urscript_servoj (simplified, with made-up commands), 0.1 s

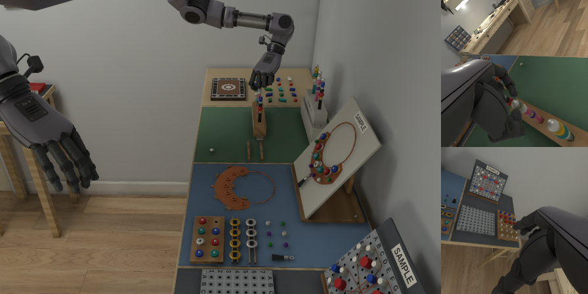R joints -17 71 133 38 -62 46, 430 -399 373, 0 0 -100, 100 0 0, 96, tips 15 -12 123, 26 105 124, 5 106 125, -16 106 122, -40 102 103. L joints 22 36 57 69 -102 -114, 404 482 148, -1 -3 -100, 13 99 -4, 11, tips 15 -28 108, 22 -65 109, 5 -43 74, -11 -40 66, -27 -37 59. Torso joints 783. Base. Camera 942 -742 777, -42 72 -55, 87 49 -1
right: servoj([-0.3030, 1.2338, 2.3157, 0.6715, -1.0849, 0.8083])
right: rq_move(0)
right: set_thumb([0.015, -0.012, 0.123])
right: set_index([0.026, 0.105, 0.124])
right: set_middle([0.005, 0.106, 0.125])
right: set_ring([-0.016, 0.106, 0.122])
right: set_little([-0.040, 0.102, 0.103])
left: servoj([0.3854, 0.6365, 0.9910, 1.1970, -1.7854, -1.9939])
left: rq_move(225)
left: set_thumb([0.015, -0.028, 0.108])
left: set_index([0.022, -0.065, 0.109])
left: set_middle([0.005, -0.043, 0.074])
left: set_ring([-0.011, -0.040, 0.066])
left: set_little([-0.027, -0.037, 0.059])
set_torso([0.783])
set_base([0.000, 0.000, 0.0000])

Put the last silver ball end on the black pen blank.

right: servoj([-0.3015, 1.2305, 2.3159, 0.6713, -1.0873, 0.8061])
left: servoj([0.3764, 0.6454, 1.0165, 1.2113, -1.7922, -1.9758])
left: set_index([0.022, -0.064, 0.109])
left: set_ring([-0.011, -0.040, 0.065])
left: set_little([-0.027, -0.038, 0.058])
